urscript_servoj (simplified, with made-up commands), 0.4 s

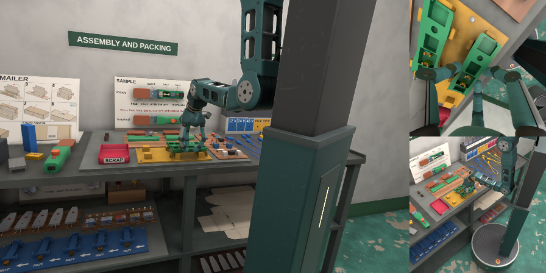R joints 13 -16 110 -9 -54 -164, 342 -69 61, 1 2 -100, -90 43 0, 38, tips 0 -43 152, 17 10 152, -17 10 152. Torso joints 814. Base. Camera -313 537 357, 67 -70 -27, -70 -71 8
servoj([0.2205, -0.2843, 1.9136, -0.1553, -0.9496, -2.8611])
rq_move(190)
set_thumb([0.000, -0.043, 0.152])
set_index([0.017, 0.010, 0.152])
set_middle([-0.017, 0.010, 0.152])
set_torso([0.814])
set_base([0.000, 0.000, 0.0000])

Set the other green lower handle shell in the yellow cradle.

servoj([0.2183, -0.2823, 1.8717, -0.1624, -0.9088, -2.8506])
rq_move(216)
set_thumb([0.000, -0.036, 0.151])
set_index([0.012, 0.007, 0.149])
set_middle([-0.017, 0.009, 0.152])
set_base([0.000, 0.000, -0.0002])
